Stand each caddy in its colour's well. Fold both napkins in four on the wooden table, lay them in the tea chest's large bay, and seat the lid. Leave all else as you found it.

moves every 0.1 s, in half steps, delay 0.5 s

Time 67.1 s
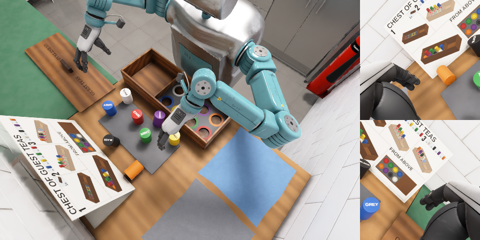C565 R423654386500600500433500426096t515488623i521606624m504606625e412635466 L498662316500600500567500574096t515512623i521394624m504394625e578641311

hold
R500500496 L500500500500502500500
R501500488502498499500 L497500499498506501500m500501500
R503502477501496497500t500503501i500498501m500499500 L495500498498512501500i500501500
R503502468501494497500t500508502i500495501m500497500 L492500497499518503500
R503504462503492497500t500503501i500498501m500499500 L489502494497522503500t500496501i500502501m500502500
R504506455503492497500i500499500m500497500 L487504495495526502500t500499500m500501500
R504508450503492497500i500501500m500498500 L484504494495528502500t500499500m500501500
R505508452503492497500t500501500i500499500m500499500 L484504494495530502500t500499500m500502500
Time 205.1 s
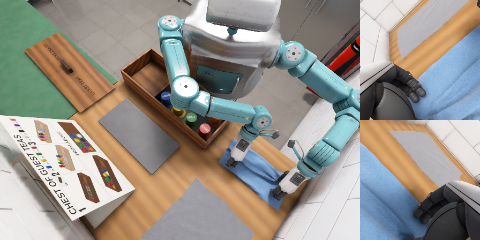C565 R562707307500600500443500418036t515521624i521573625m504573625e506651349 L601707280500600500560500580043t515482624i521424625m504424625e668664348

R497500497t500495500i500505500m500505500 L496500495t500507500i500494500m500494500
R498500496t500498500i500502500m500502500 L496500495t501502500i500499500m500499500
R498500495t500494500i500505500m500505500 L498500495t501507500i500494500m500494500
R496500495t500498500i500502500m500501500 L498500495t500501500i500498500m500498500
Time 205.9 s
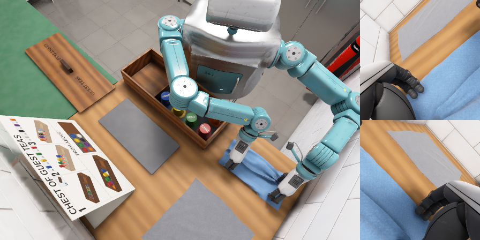C565 R561707305500600500442500418052t515514624i521581625m504581625e506651349 L600707277500600500560500580062t515492624i521415625m504415625e666665346

R497500497 L499500498i500496500
L499500498
hold
hold
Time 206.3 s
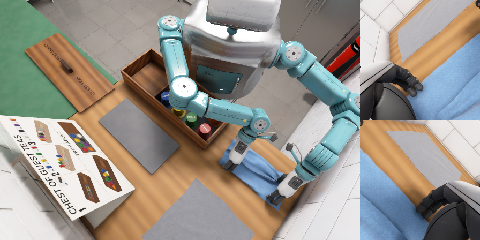C565 R560707304500600500442500418061t515509624i521585625m504585625e505651349 L599707276500600500560500580072t515496624i521409625m504409625e665665345

hold
R500496500 L500494500
R500492500 L500490500m500501500
R500486500 L500482500
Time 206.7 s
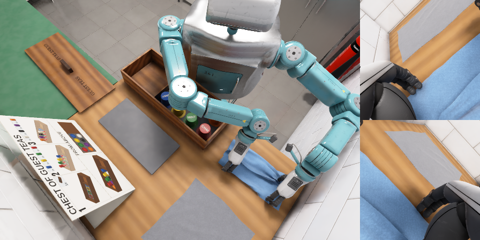C565 R559707304500600500442500418067t515506624i521588625m504588625e505651349 L599707276500600500560500580081t515501624i521405625m504405625e665665345

R500484500i500499500m500499500 L500478500t500499500i500501500m500502500
R500482500 L501478502
R501480502t500502500i500498500m500498500 L501478502t500496500i500503500m500502500
R502478504t500506500i500498500 L502478504t500494501i500503501
R502480505500498500500t500502500m500498500 L504480505t500485501i500509501m500505500
